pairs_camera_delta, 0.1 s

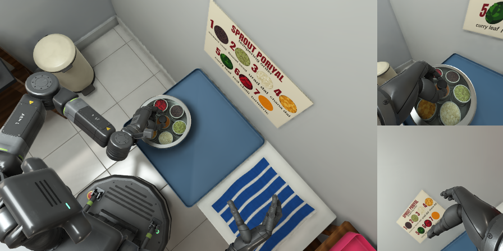R 173 207 737, -13 -99 9, 97 -15 -20, 96, tips 15 -12 123, 21 106 124, 4 106 125, -13 107 122, -28 104 102. L -98 -22 1002, 59 10 80, 14 97 -22, 12, tips 16 -28 124, 16 -65 125, 7 -45 63, -10 -43 56, -22 -42 51. Camera 1064, 1 -23 -97

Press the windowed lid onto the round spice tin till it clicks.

R: position x=+0 y=+0 z=+0 | L: position x=-1 y=+4 z=+15 rotation rx=-0.5 ry=-0.8 rz=+0.1 grip=-12 thumb thumb_x=+3 thumb_y=-33 thumb_z=-14 index index_x=+5 index_y=+33 index_z=-15 middle middle_x=+0 middle_y=+0 middle_z=+0 ring ring_x=+0 ring_y=+0 ring_z=+0 little little_x=+1 little_y=+0 little_z=+0
